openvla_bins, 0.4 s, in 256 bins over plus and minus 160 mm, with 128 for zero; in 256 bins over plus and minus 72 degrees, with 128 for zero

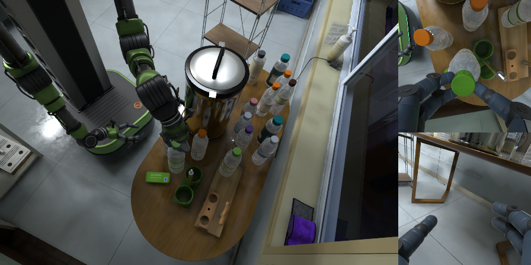R -330 1 1199, 95 4 30, 20 65 -73, 77, tips 0 -48 146, 12 46 147, -12 46 147. L -78 42 767, -8 45 89, 75 62 -25, 20, tips 0 18 144, 12 -21 146, -12 -15 145. Base. Camera 1435, 9 -47 -88

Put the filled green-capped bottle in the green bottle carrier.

128 128 128 128 128 128 156 128 128 128 128 128 128 128 128 128 146 125 131 128 128 128 10 128 128 128 128 128 128 128 128 128 128 128 128
